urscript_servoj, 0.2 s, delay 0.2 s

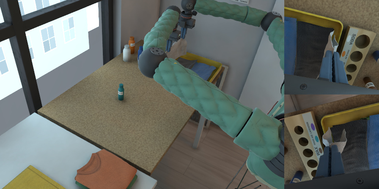R joints 101 67 -93 97 95 -97 -60, 766 -516 944, 0 0 -100, -100 0 0, 2. L joints 100 -3 -92 73 100 -90 -13, 765 -308 943, 0 -1 -100, 100 1 0, 2. Torso joints 502. Base. Camera 225 941 1661, 38 -69 -62, -85 -52 6
servoj([1.7662, 1.1754, -1.6150, 1.6999, 1.6546, -1.6892, -1.0479]) # right
rq_move(250) # right
servoj([1.7528, -0.0543, -1.6028, 1.2784, 1.7513, -1.5698, -0.2333]) # left
rq_move(250) # left
set_torso([0.502])
set_base([0.000, 0.000, 0.0000])

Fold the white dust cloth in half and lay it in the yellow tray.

servoj([1.7636, 1.1772, -1.6151, 1.7031, 1.6528, -1.6860, -1.0466]) # right
rq_move(255) # right
servoj([1.7503, -0.0523, -1.6041, 1.2853, 1.7483, -1.5669, -0.2286]) # left
rq_move(255) # left
set_base([0.000, 0.000, 0.0002])
